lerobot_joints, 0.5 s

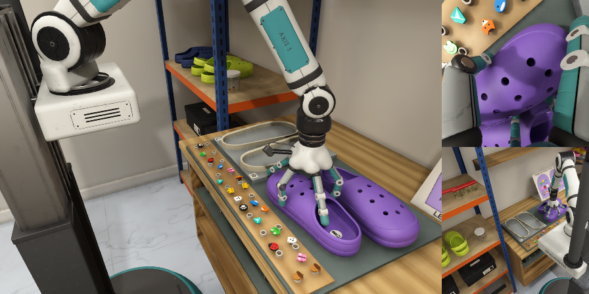R joints 33 50 99 -2 30 -31, 510 -293 53, 0 -2 -100, 100 -1 0, 115, tips 0 -69 147, 112 -37 130, 38 53 147, -36 50 147, -113 -37 129. Torso joints 824. Base. Camera 84 -767 541, 34 80 -49, 91 -41 -5
{"j1.pos": 32.8, "j2.pos": 50.4, "j3.pos": 99.4, "j4.pos": -1.6, "j5.pos": 29.8, "j6.pos": -30.7, "grip.pos": 73, "thumb_x.pos": 0.0, "thumb_y.pos": -69.4, "thumb_z.pos": 146.9, "index_x.pos": 112.2, "index_y.pos": -36.8, "index_z.pos": 129.6, "middle_x.pos": 38.0, "middle_y.pos": 52.7, "middle_z.pos": 146.5, "ring_x.pos": -36.4, "ring_y.pos": 50.4, "ring_z.pos": 146.9, "little_x.pos": -112.9, "little_y.pos": -36.9, "little_z.pos": 129.1, "t1.pos": 823.5, "forward.pos": 0.0, "left.pos": 0.0, "turn_left.pos": 0.0}

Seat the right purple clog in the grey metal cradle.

{"j1.pos": 32.7, "j2.pos": 48.0, "j3.pos": 100.5, "j4.pos": -1.4, "j5.pos": 30.8, "j6.pos": -30.1, "grip.pos": 60, "thumb_x.pos": 0.0, "thumb_y.pos": -47.3, "thumb_z.pos": 145.4, "index_x.pos": 102.5, "index_y.pos": -33.6, "index_z.pos": 137.6, "middle_x.pos": 25.6, "middle_y.pos": 35.0, "middle_z.pos": 145.2, "ring_x.pos": -25.0, "ring_y.pos": 34.2, "ring_z.pos": 144.9, "little_x.pos": -100.6, "little_y.pos": -32.7, "little_z.pos": 139.6, "t1.pos": 823.6, "forward.pos": 0.0, "left.pos": 0.0, "turn_left.pos": 0.0}
